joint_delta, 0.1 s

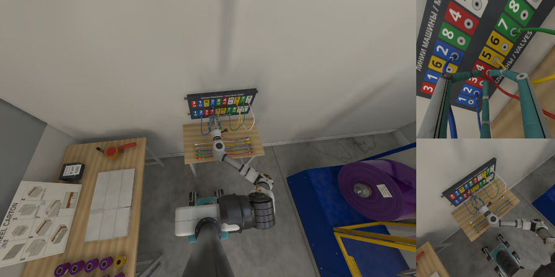R joints 21 29 -53 100 -48 -50 -94, 699 -110 193, 99 1 -13, -13 1 -99, 21, tips 0 -17 200, 15 9 199, -15 9 200. Torso joints 432. Base. Camera 44 -12 1137, 44 -4 -90, -9 -100 0

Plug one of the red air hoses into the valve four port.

R510523500619575424409499t500500500i500500501m501500500 B500500500
